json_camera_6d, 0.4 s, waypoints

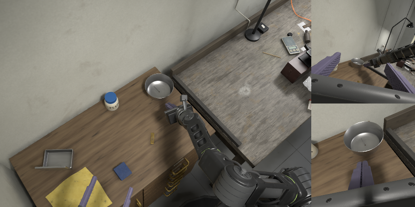R 59 11 1321, -32 -25 91, 91 -35 22, 1. L -137 260 911, 28 -81 51, 96 26 -12, 110. Camera 1261, 3 -46 -89
{"right": {"position": [0.059, 0.011, 1.321], "rotation": [-0.269, -0.901, -0.341, 0.908, -0.355, 0.223], "gripper": 0.001}, "left": {"position": [-0.137, 0.260, 0.911], "rotation": [0.031, -0.528, -0.849, 0.958, 0.257, -0.125], "gripper": 0.110}}

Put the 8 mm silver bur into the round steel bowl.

{"right": {"position": [0.033, -0.097, 1.369], "rotation": [-0.285, -0.915, -0.285, 0.906, -0.354, 0.230], "gripper": 0.000}, "left": {"position": [-0.137, 0.260, 0.911], "rotation": [0.032, -0.528, -0.849, 0.958, 0.259, -0.124], "gripper": 0.110}}
